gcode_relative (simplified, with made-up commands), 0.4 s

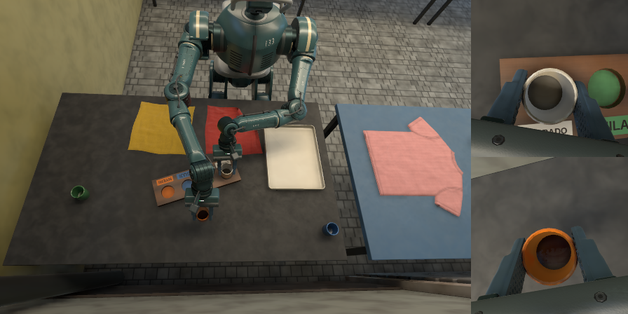R 745 -192 912, 49 -1 -87, -1 -100 1, 46. L 555 -99 864, 50 2 -87, 5 -100 1, 47. Base. Camera 908 -151 1796, -41 9 -91, 3 100 8

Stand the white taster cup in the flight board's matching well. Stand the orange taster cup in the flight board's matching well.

T1 G91 G1 X0.0 Y0.0 Z0.0 A0.0 B0.0 C0.0 S43.7
T2 G91 G1 X0.3 Y0.1 Z-16.5 A0.0 B0.0 C0.0 S44.5
